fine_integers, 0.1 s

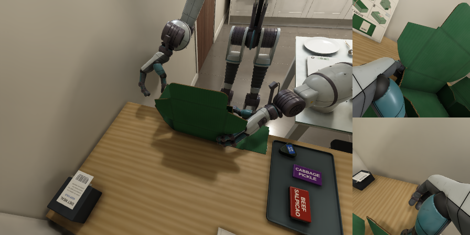R 568 -355 969, 61 29 -74, 27 -95 -15, 60, tips 21 18 153, 30 98 155, 6 98 154. L 598 -28 888, -2 -91 -40, -100 3 0, 119, tips 20 25 144, 30 -144 142, 6 -144 146. Base. Camera 1033 13 1500, -52 -32 -79, -37 92 -13
56821,-35498,96853,-27050,-2952,-10014,6014,2145,1770,15302,3000,9819,15459,600,9829,15447,59799,-2767,88797,14852,-15233,9680,11900,2040,2453,14429,3003,-14439,14215,575,-14366,14641,0,0,0

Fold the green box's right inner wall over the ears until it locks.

56824,-35498,96825,-27057,-2940,-10008,6115,2144,1671,15402,3003,9829,15461,602,9812,15442,59800,-2867,88548,14852,-15241,9668,11900,1898,2535,14386,2978,-14474,14175,577,-14424,14608,2,-3,2
